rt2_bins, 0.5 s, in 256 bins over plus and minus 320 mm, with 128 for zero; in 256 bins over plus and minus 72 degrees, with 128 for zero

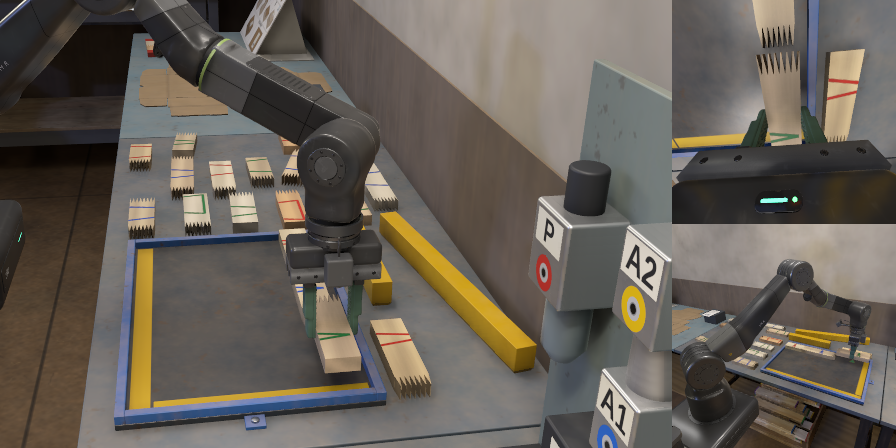R 620 -387 60, 0 0 -100, 100 0 0, 42. Base. Camera 444 -1309 619, 17 90 -41, 98 -18 2

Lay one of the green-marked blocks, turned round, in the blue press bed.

0 128 133 114 128 128 128 180 128 128 128
